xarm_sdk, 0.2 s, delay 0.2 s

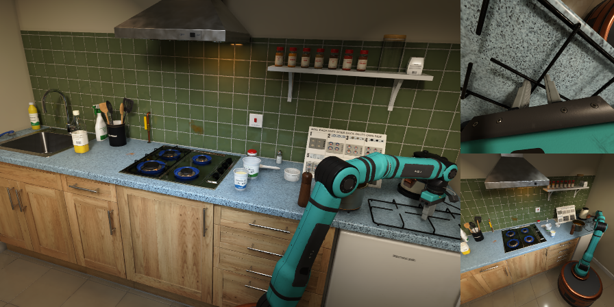R 672 -383 32, 0 0 -100, -90 44 0, 28. Base. Camera -751 -339 720, 75 55 -36, 60 -80 3
arm.set_servo_cartesian([671.5, -383.0, 32.0, 179.9, 0.0, -115.9])
arm.set_gripper_position(213)
base.move(0.0, 0.0, 0.0)

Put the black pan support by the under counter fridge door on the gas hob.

arm.set_servo_cartesian([672.5, -371.2, 60.3, 179.9, 0.0, -115.9])
arm.set_gripper_position(135)
